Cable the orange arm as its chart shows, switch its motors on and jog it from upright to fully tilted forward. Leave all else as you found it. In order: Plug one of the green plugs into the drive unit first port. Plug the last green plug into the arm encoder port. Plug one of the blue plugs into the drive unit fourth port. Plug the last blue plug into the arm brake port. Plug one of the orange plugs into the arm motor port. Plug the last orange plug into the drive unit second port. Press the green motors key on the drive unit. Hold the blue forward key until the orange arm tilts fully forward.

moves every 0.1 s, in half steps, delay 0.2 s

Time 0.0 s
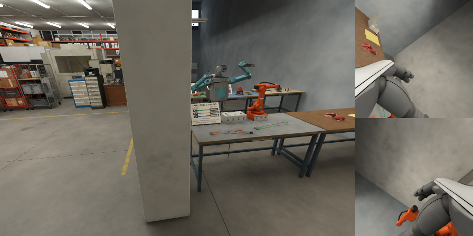C521 R665559855599485505506504400096t515488623i521606624m504606625e568618895 L784524868479493403404482522096t515512623i521394624m504394625e816575939

hold
B501498498
B504493493
B508486485
B512478477
B516471470
B520465463
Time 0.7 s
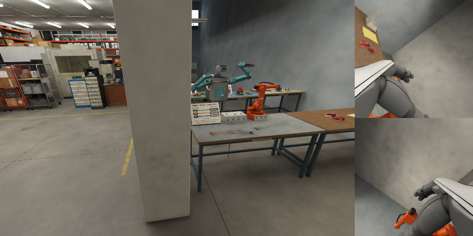C521 R658559853599485502503504400096t515488623i521606624m504606625e564618895 L779525862475493403405482525096t515512623i521394624m504394625e813575934

B522460457
B524454452
B527449447
B529445443
B530442440
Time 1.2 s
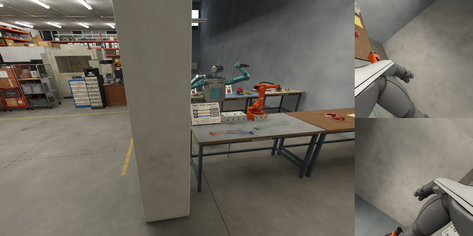C521 R623559843598485487487504401096t515488623i521606624m504606625e539618899 L743525833461493408410482540096t515512623i521394624m504394625e791575902

B531440437
B532439435
B532438435
B532437436
B531438437
